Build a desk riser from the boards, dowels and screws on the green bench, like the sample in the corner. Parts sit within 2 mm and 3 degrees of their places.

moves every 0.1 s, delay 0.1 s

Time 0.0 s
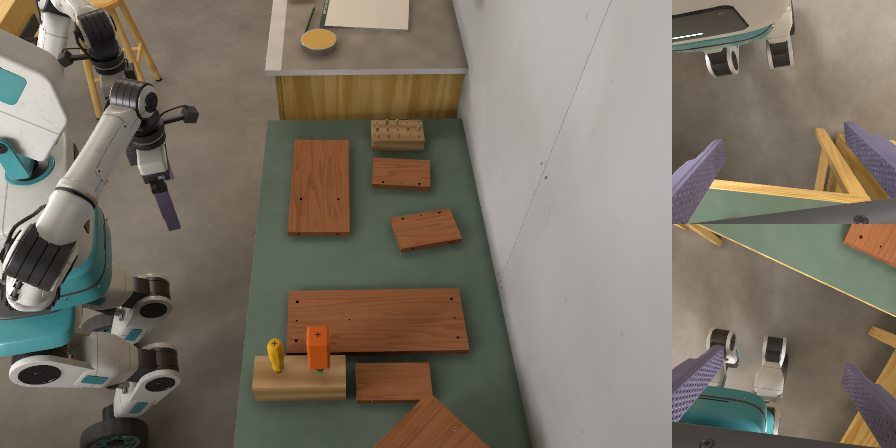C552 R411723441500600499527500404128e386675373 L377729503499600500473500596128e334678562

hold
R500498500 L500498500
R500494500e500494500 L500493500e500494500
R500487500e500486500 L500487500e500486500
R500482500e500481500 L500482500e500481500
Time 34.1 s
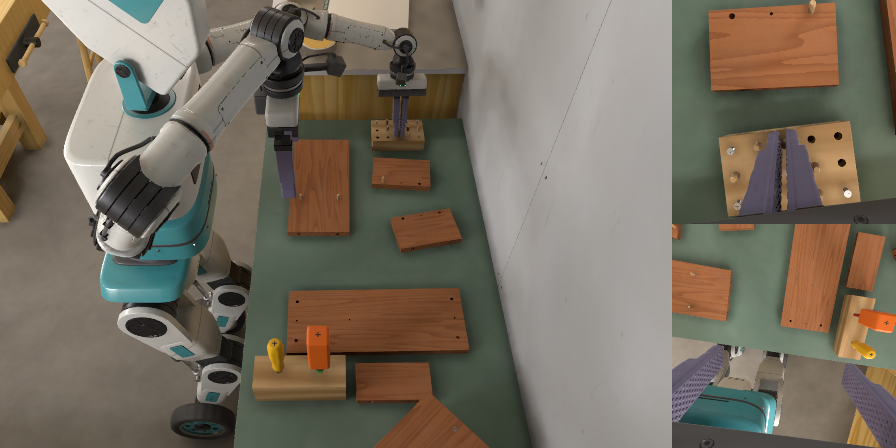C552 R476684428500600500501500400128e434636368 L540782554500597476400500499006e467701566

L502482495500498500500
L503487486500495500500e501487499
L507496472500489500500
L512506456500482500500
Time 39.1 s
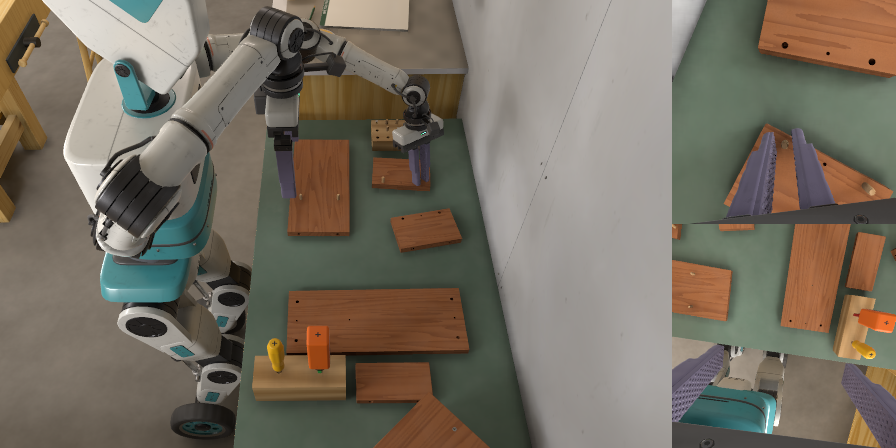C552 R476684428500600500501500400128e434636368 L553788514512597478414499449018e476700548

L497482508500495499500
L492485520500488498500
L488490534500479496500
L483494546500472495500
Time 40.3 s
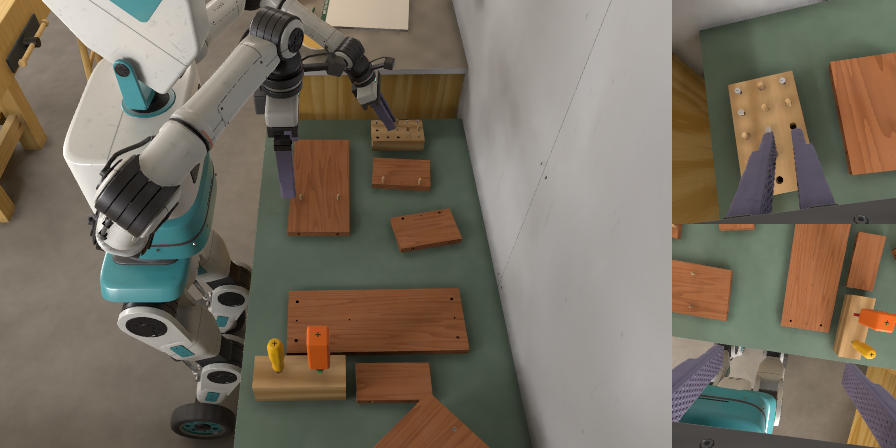C552 R476684428500600500501500400128e434636368 L535778560546589498496500400018e440690591

hold
hold
L500507501
L499514501501500500500
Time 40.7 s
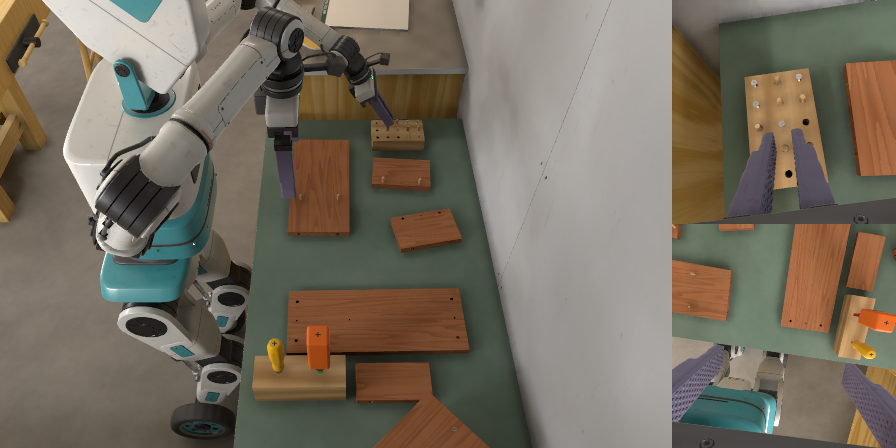C552 R476684428500600500501500400128e434636368 L534777563548588500501499400018e438691593

L499516501
L500514500
L500508500
L500503500
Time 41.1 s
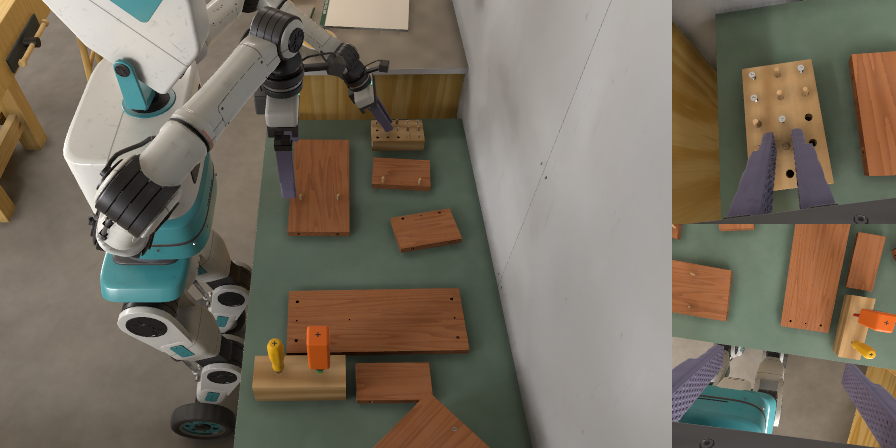C552 R476684428500600500501500400128e434636368 L534783563548588501501500400018e440693592

hold
L500500500
L500500500500500500482
hold
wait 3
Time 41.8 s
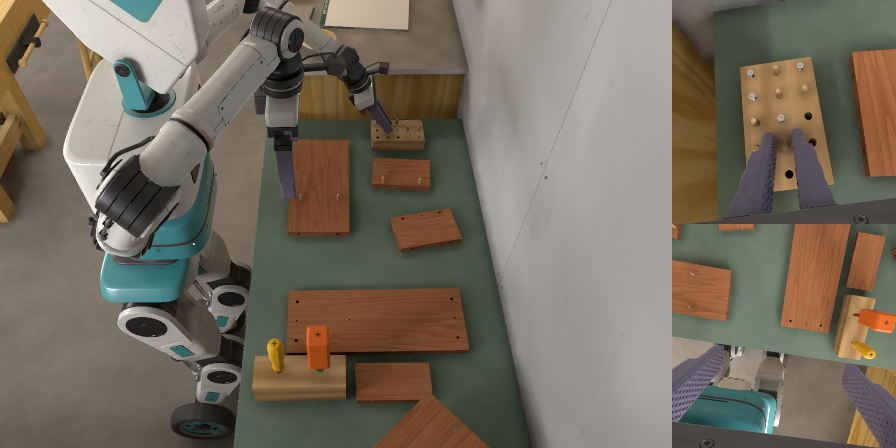C552 R476684428500600500501500400128e434636368 L534784563548588501501500400010e440693592

hold
L500499500
L500495500
L500490500
L500484500
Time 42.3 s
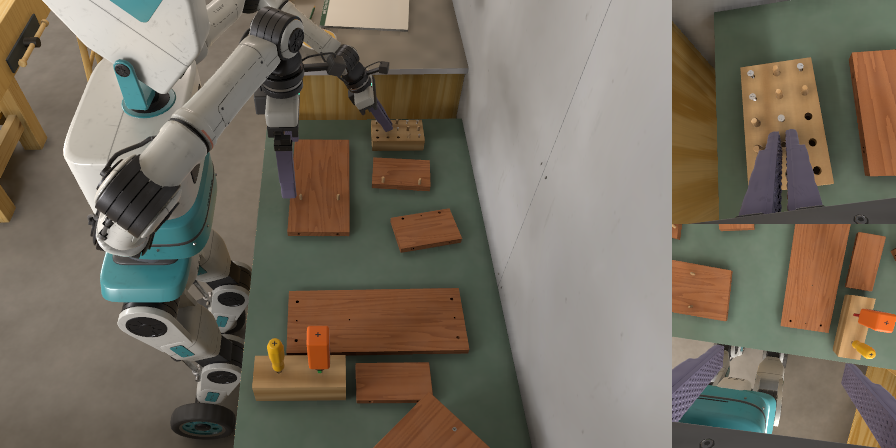C552 R476684428500600500501500400128e434636368 L534783563548588501501500400006e440693592

L500481498
L502482491
L505486482
L511492465
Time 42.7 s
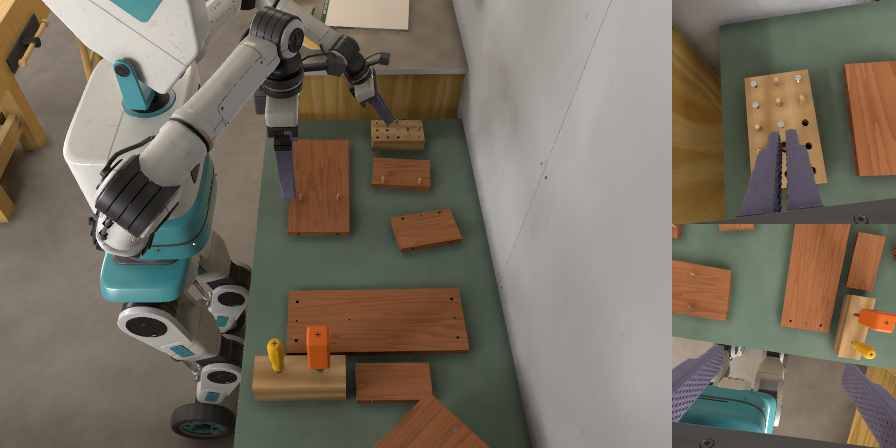C552 R476684428500600500501500400128e434636368 L534776562548588501501500400006e438691592

L515497450
L516500443e538492471
L517500440e540494465
L518500439500500500500e538498462
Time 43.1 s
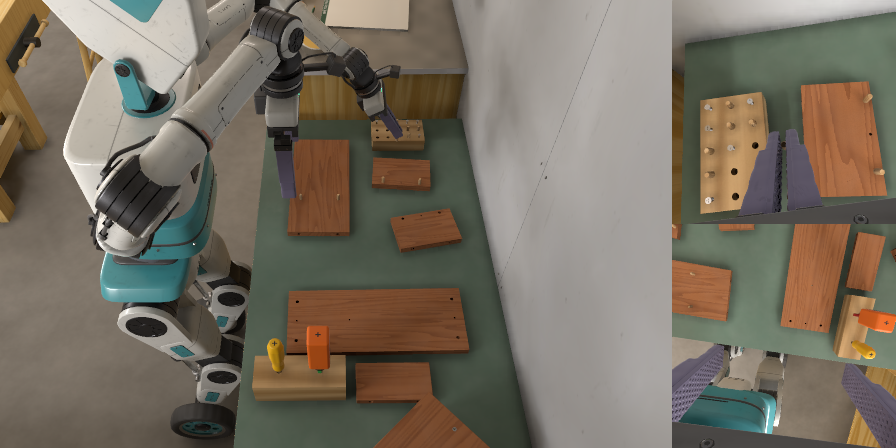C552 R476684428500600499501499400128e434636368 L540774542548588501501500400006e451688583

L517503439e536503459
L517505439e533505456
L517509440e529507454
L516514443e526510451
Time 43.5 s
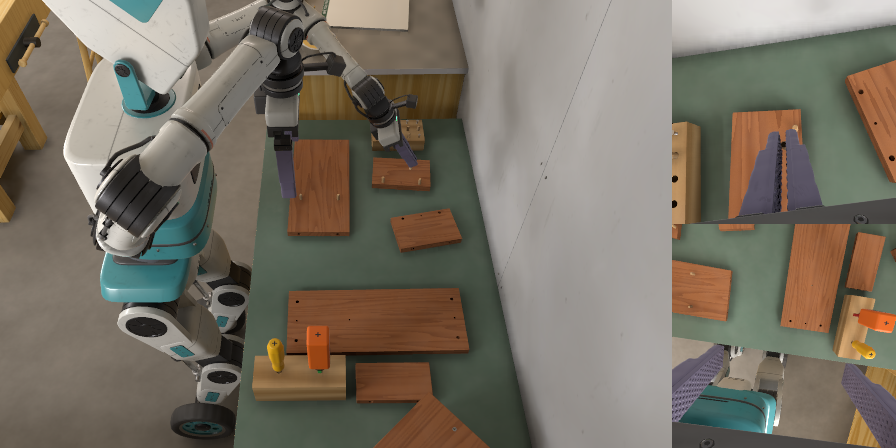C552 R476684428500600499501499400128e434636368 L548775515547588501501501400006e467689565

L515517447
L512516460
L508511474
L504506488
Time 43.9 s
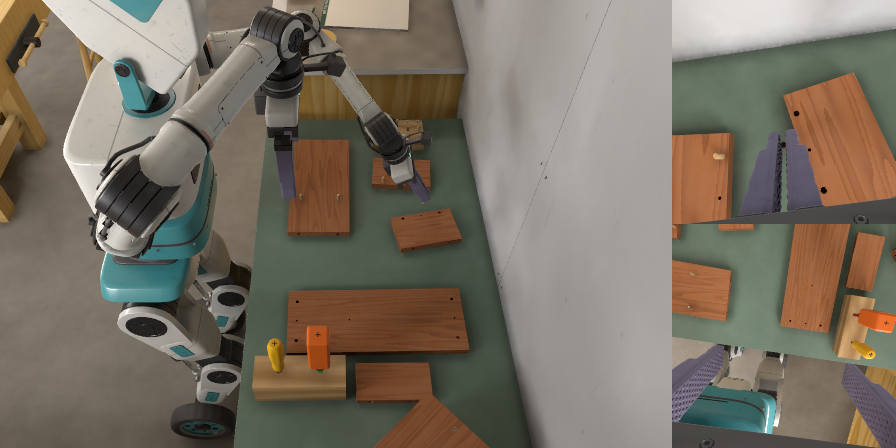C552 R476684428500600499501499400128e434636368 L554782492547588501501501400006e477694544

hold
L500500501
hold
hold
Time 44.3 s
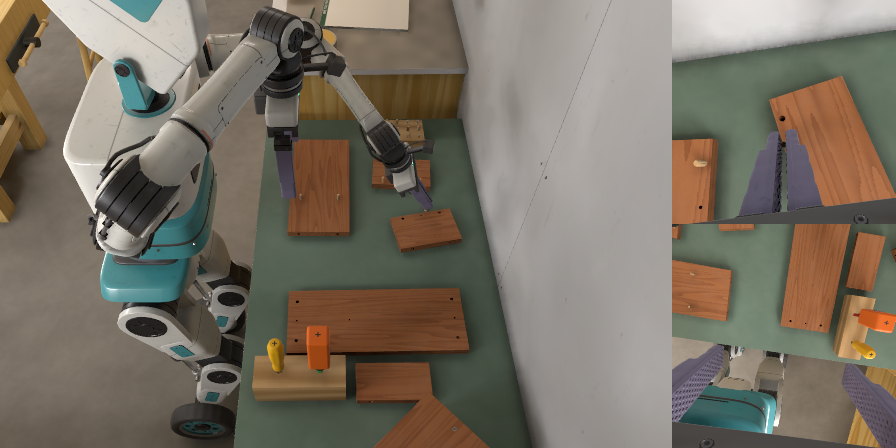C552 R476684428500600499501499400128e434636368 L555783489548588501501500400006e478696541

hold
L513500501
L524500501
L522502500
L515503500
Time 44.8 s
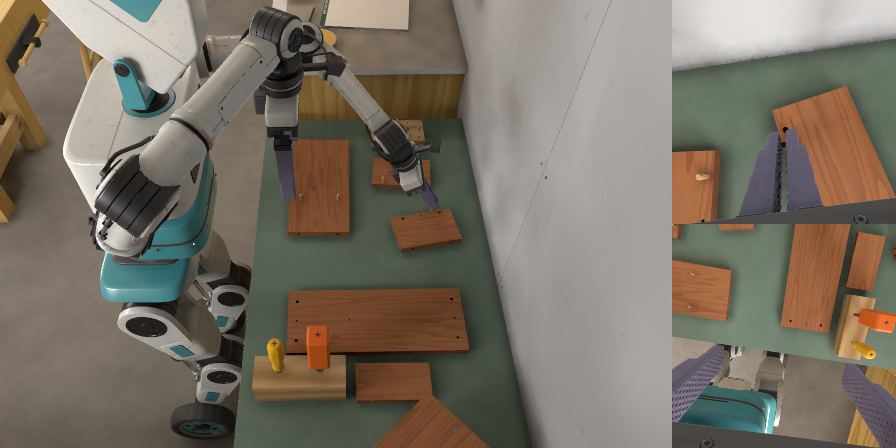C552 R476684428500600500501500400128e434636368 L560783489547588501501501400006e478698538

L508504500
L503504500
L500506499
L499508500
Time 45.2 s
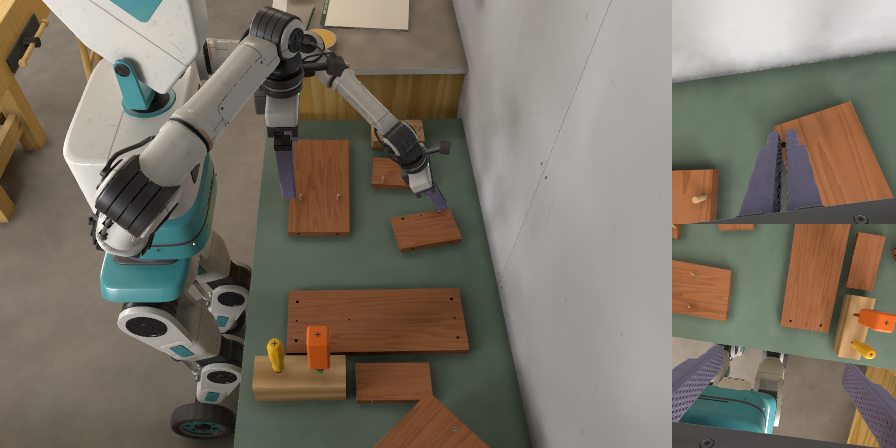C552 R476684428500600500501500400128e434636368 L565785489548588501501500400006e479701535

L500505500
hold
hold
L500508501
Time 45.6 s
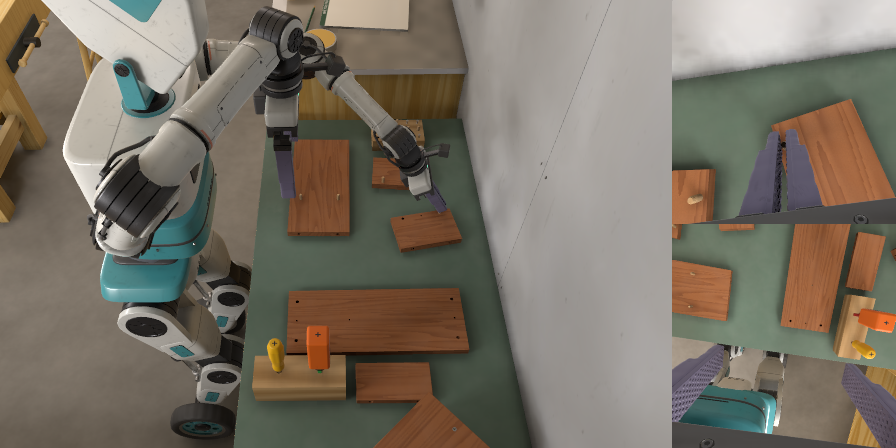C552 R476684428500600500501500400128e434636368 L564786489548588501501501400006e479702535

L500513501
L500514501
L500514501
L500514501
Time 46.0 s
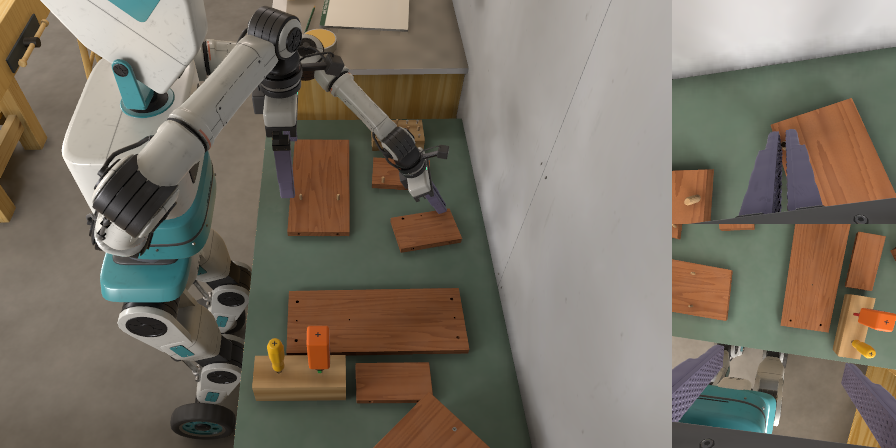C552 R475684428500600500501500400128e434636368 L564788489549587501501500400006e479703534

L500512501500500501500
L500508501
L500505501
L500504501
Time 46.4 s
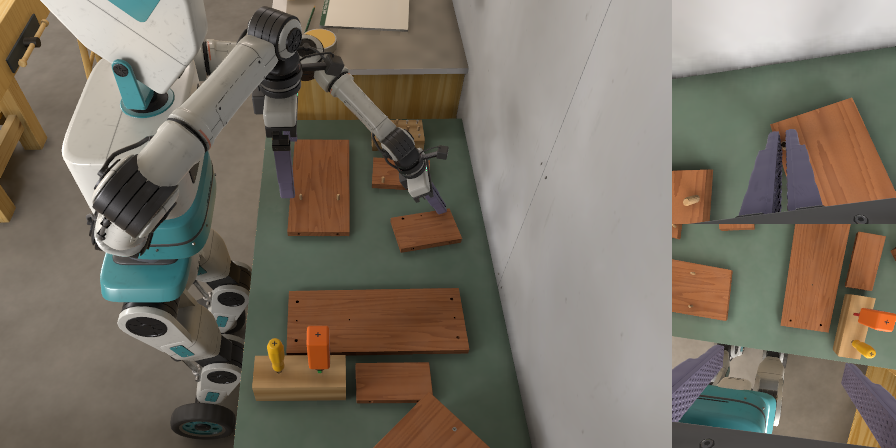C552 R475684428500600500501500400128e434636368 L564788489549587501501500400006e479703534

hold
hold
L500501500500500500500
hold
hold
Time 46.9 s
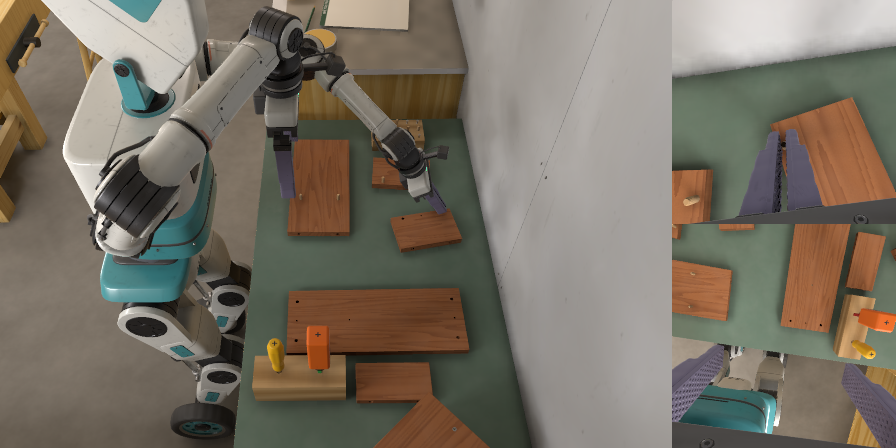C552 R476684428500600500501500400128e434636368 L564788489549587501501500400006e479703535

hold
L500501500500500500512
hold
hold
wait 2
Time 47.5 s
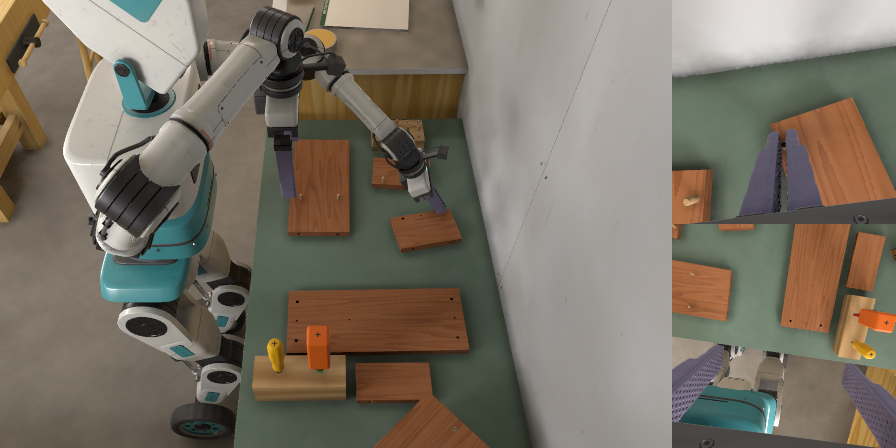C552 R476684428500600500501500400128e434636368 L564788489549587501501500400016e479703535

L501499500
L501498500
L500496500
L500492501500500501500
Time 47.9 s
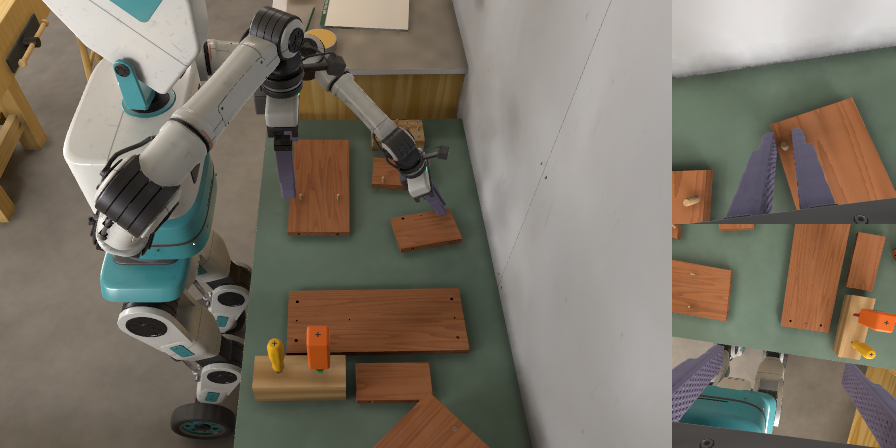C552 R476684428500600500501500400128e434636368 L564788489549587501501500400018e479703535

L500486502
L499484506500500501500
L495487517500500504500
L492490532499500507500
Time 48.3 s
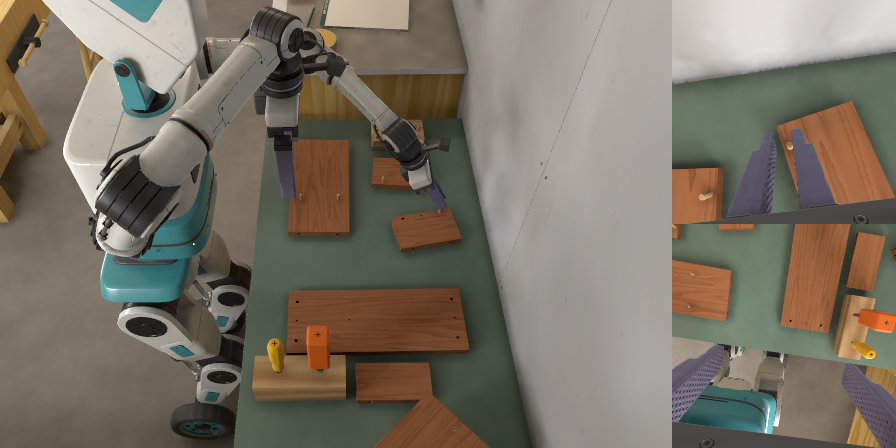C552 R476684428500600500501500400128e434636368 L564782491547588501501501400018e478700537

L488495547499500510500
L486498558500500513500
L485499561500500514500
L484499562500500514500
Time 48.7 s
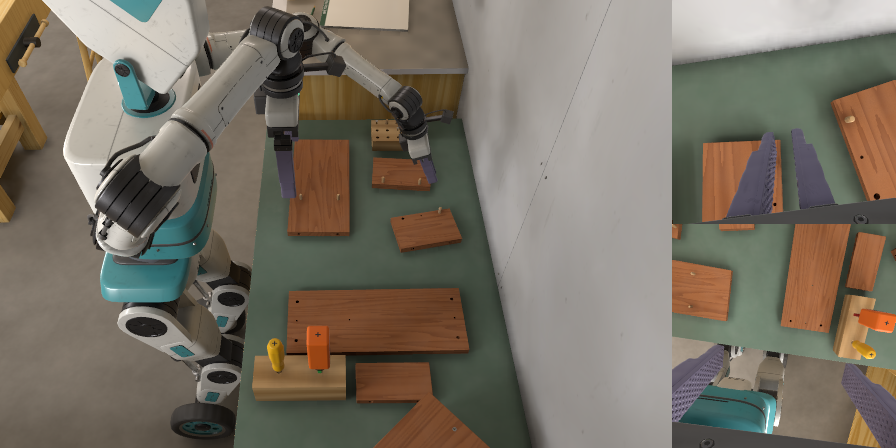C552 R476684428500600500501500400128e434636368 L559780513532595500501500400018e475697549

L484500563500500514500
L485499561500500513500
L484499560501500513500
L486499553501500512500
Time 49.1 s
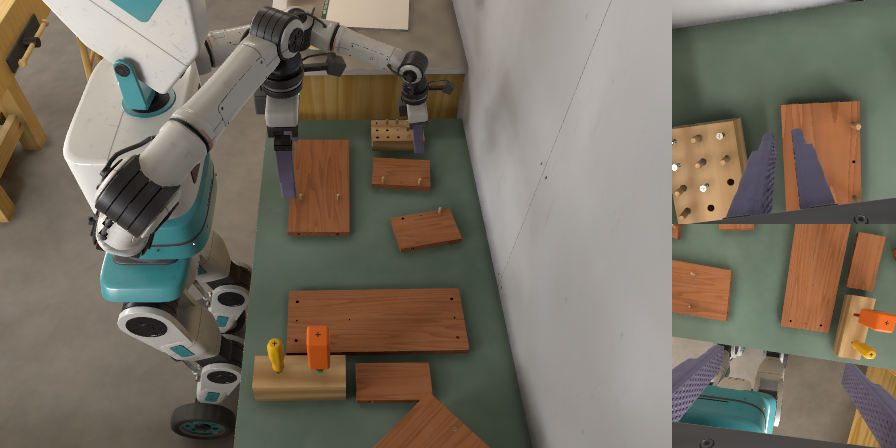C552 R476684428500600500501500400128e434636368 L552779540512599500501500400018e472698558

L490499539500500509500
L494499524501500505500
L497500511501500502500
hold
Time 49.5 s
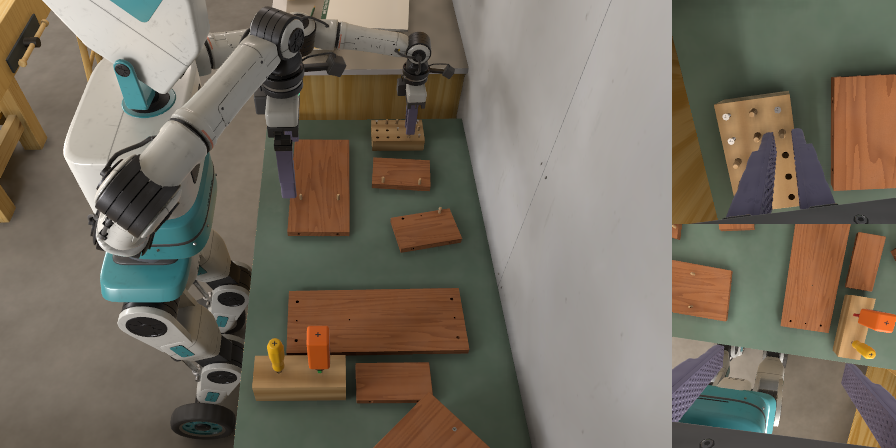C552 R476684428500600500501500400128e434636368 L548779555500600500501500400018e473701555

hold
hold
hold
L501507499
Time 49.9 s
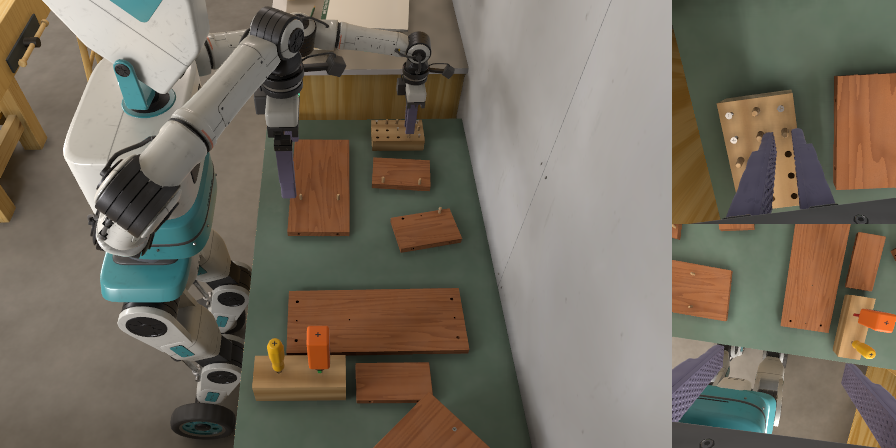C552 R476684428500600500501500400128e434636368 L548779556500600500501500400018e473701555

L501513499
L500515499
L500514499
L500508500
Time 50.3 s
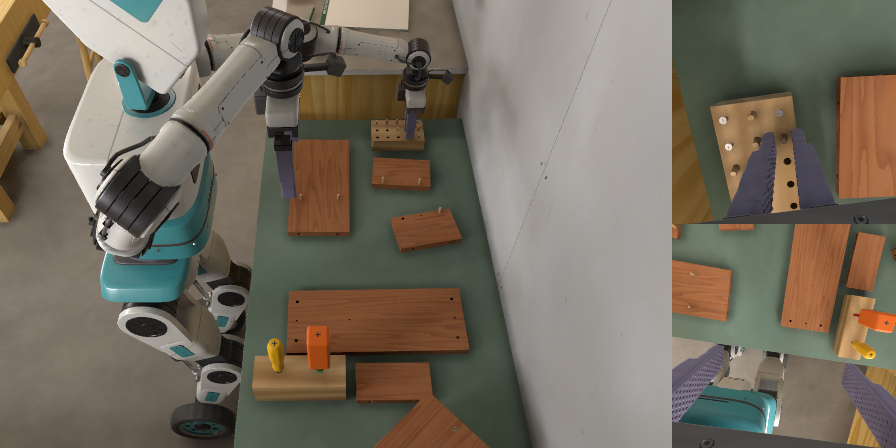C552 R476684428500600500501500400128e434636368 L548784555500600500501500400018e474703554

hold
hold
L500500500500500501482
hold
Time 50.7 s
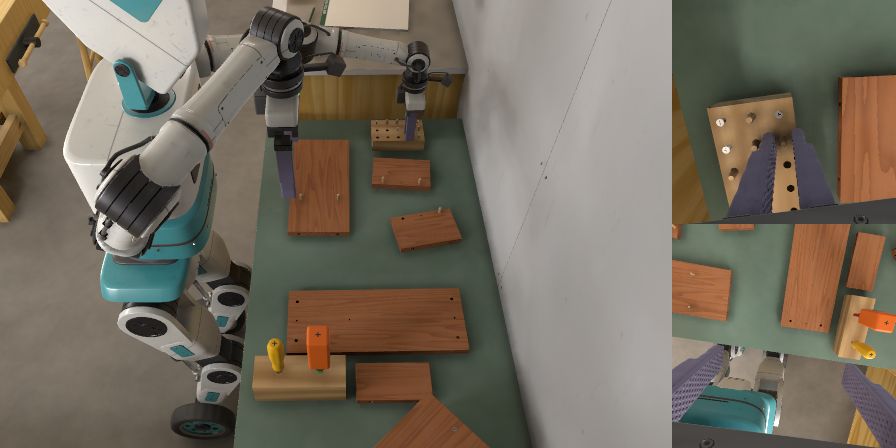C552 R476684428500600500501500400128e434636368 L548785555500600500501500400018e474705553

hold
hold
hold
hold
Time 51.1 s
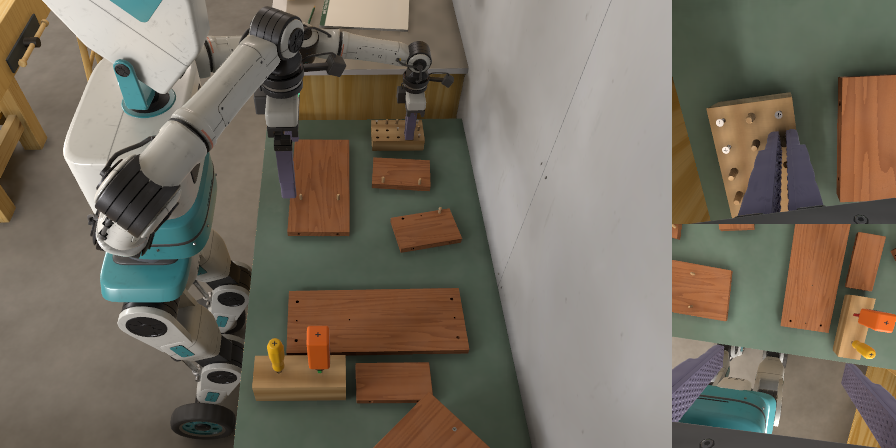C552 R476684428500600500501500400128e434636368 L548785555499600500501500400006e474705551

L500499500
L500495500
L500489500
L500483500
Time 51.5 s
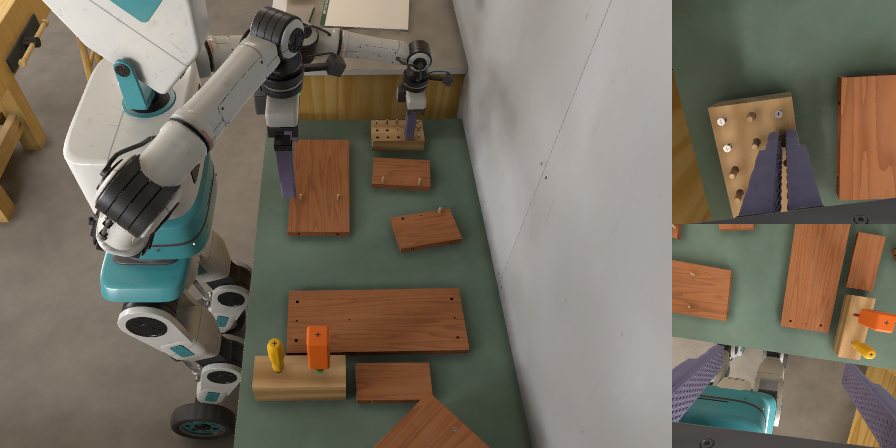C552 R476684428500600500501500400128e434636368 L548784555499600500501500400006e474704552

L500479498
L498483488
L496490474
L492499455
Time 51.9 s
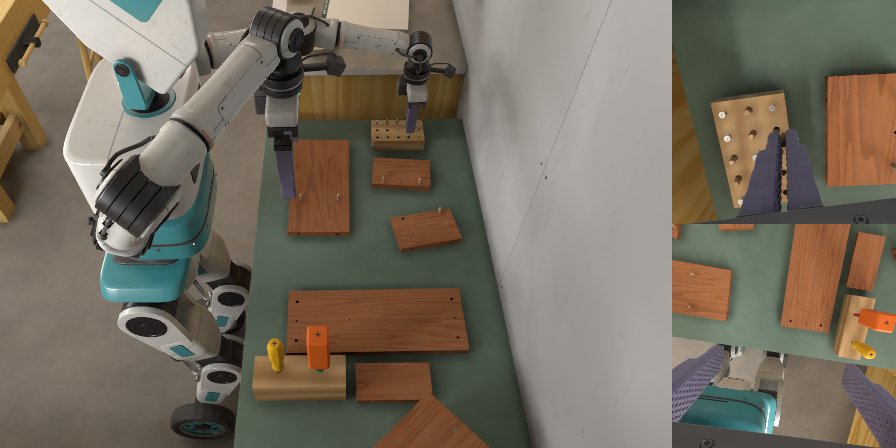C552 R476684428500600500501500400128e434636368 L547776552499600500501500400006e473700555

L490505441
L489508434e505496490
L489508433e507497483
L489508433e509500476
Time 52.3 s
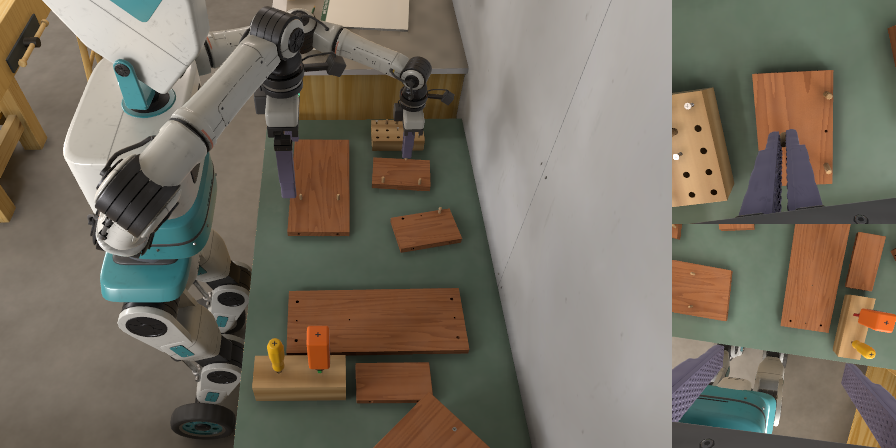C552 R476684428500600499501499400128e434636368 L542779522500600501501501400006e475697551

L489509433e509502471
L489509434
L489508438
L491506451
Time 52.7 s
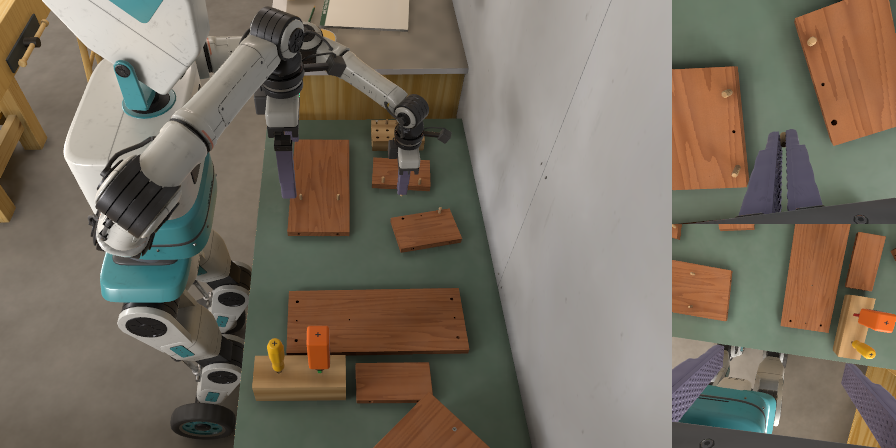C552 R476684428500600500501500400128e434636368 L538782496499600501501501400006e478698540

L494504467
L498502484
hold
hold
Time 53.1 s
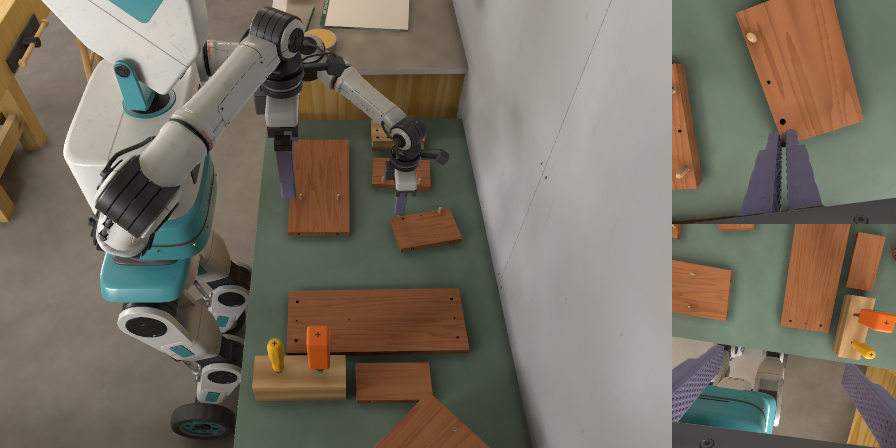C552 R476684428500600499501499400128e434636368 L536784484499600500501500400006e479700530

L500500500
L501500500
L506503500500500499500
L510505500500501499500
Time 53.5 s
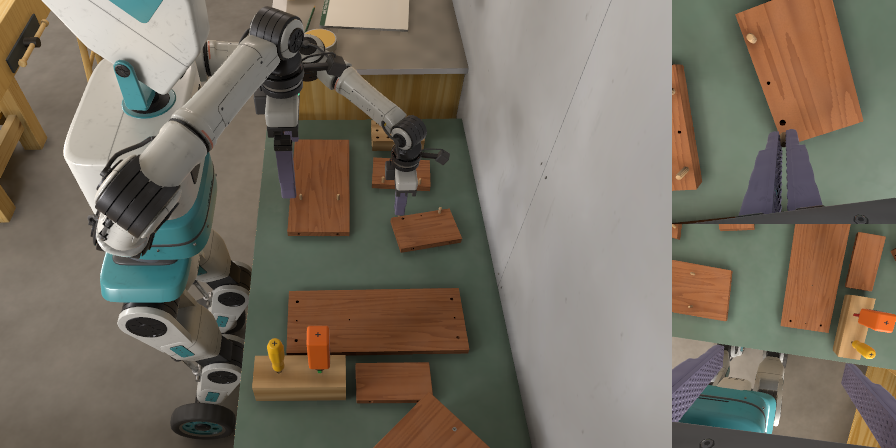C552 R476684428500600500501500400128e434636368 L536784484500600500501500400006e479700530

L507505500
L503505500
L501507500
L500508500
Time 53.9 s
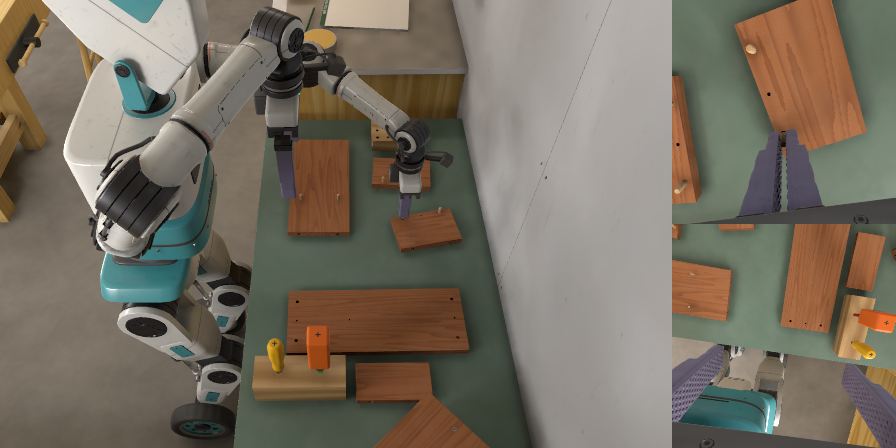C552 R476684428500600500501500400128e434636368 L539786484500600500500500400006e479702527

hold
L500502500
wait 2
L500508500
L500513500
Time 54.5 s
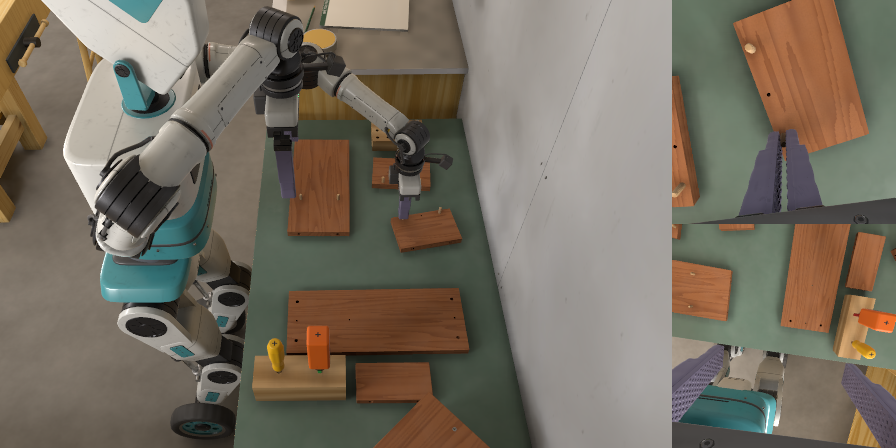C552 R476684428500600500501500400128e434636368 L539788484500600500500500400006e479703527

L500514500
L500514500
L500513500
hold
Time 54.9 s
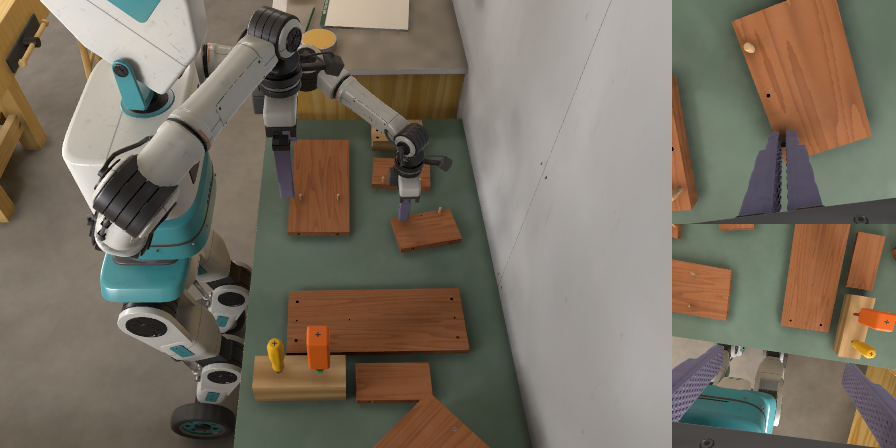C552 R475684428500600500501500400128e434636368 L539789484501600500500500400006e479704526

L500508500
L500504500
hold
hold
L500503500
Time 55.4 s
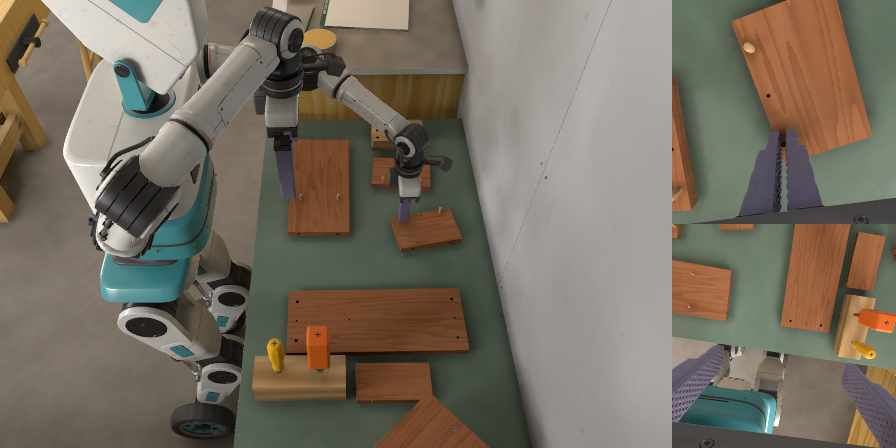C552 R476684428500600500501500400128e434636368 L539789484500600500500500400006e479704527

hold
L501501500
hold
hold
hold
L500500500
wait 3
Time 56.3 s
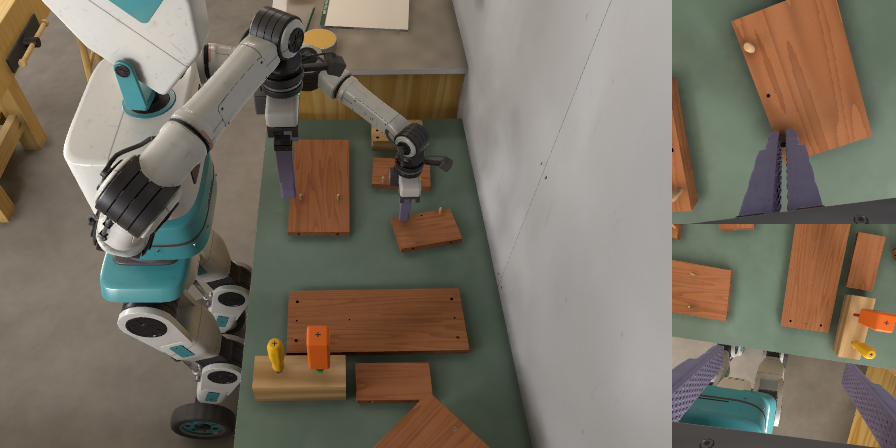C552 R476684428500600500501500400128e434636368 L539789484500600500500500400006e479704526

R500500500500500500468 L500500500500500500512
hold
hold
hold
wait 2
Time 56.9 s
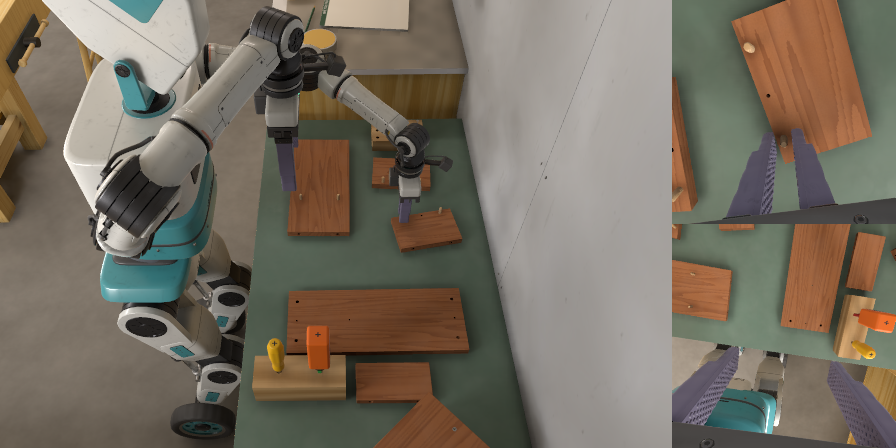C552 R476684428500600500501500400096e434636368 L539789484500600500500500400018e479704526

hold
R503506497 L500498500
R508515492 L500495500
R516527485 L499490500
R524539477e509517483 L499485500
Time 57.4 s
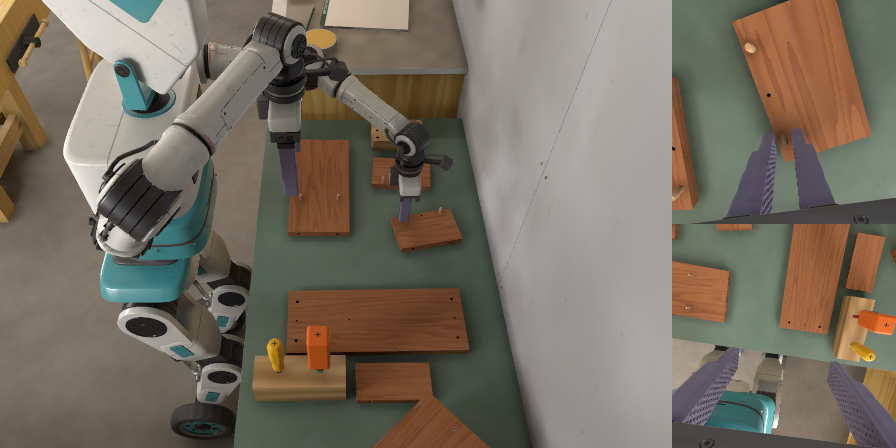C552 R477687426500600499501499400096e435637367 L539788484500600500500500400018e479703527

R528547473e510520481 L500484500
R529550472e511522481 L500488499
R530551472e512523483 L500493500
R530550472e513525485
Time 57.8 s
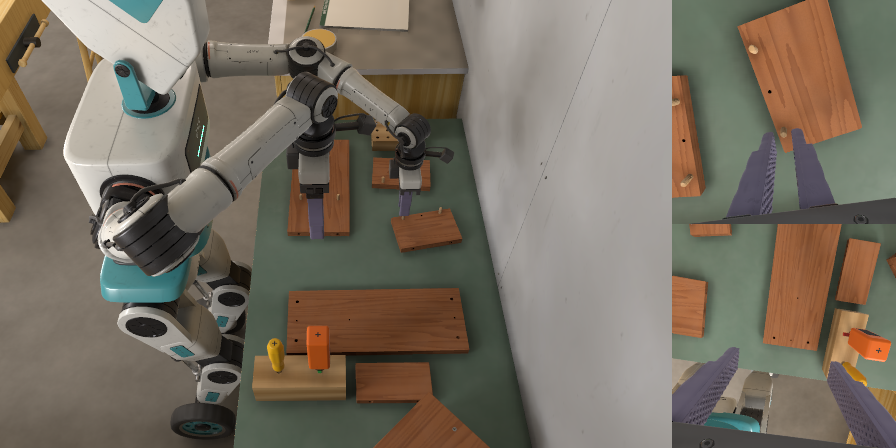C552 R489707415499600500501500400096e440646359 L539782484500600500500500400018e479700528

R530550472e515532484
R530550472
R530550472e515533488
R530550472e514532490
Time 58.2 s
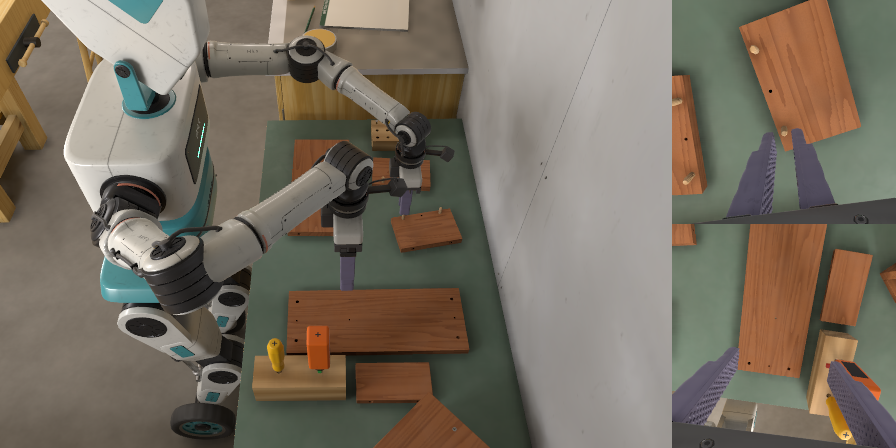C552 R504732401499600500501500400096e449663351 L539782484500600500500500400018e479699528

R530550472500501499500
R530550472e513532496
R531550472
R531550471
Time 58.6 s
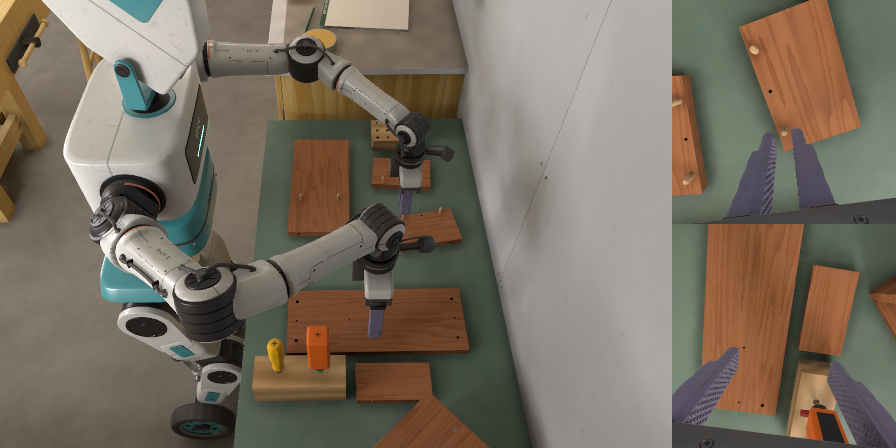C552 R515752390499600500501500400096e454673350 L539782484500600500500500400018e479699528

R530549472
R529548474
R525540478
R519528484
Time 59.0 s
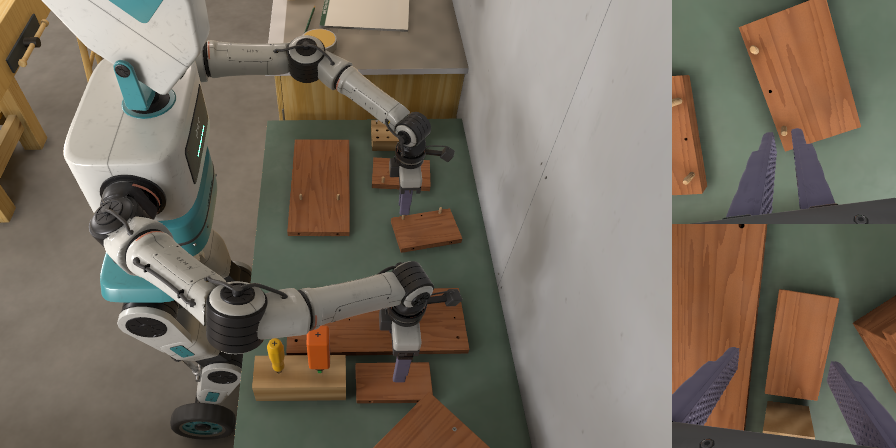C552 R528775377499600500501500400096e461686353 L539782484500600500500500400018e479699528

R512515492
hold
hold
hold
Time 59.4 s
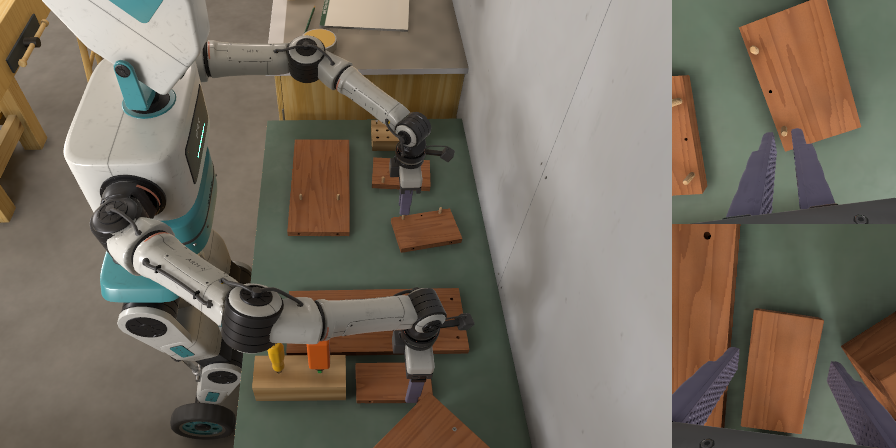C552 R533783373499600500501500400096e464692356 L539782484500600500500500400018e479699528

R501502500
R502513500500500499500
R504525501
R503528500
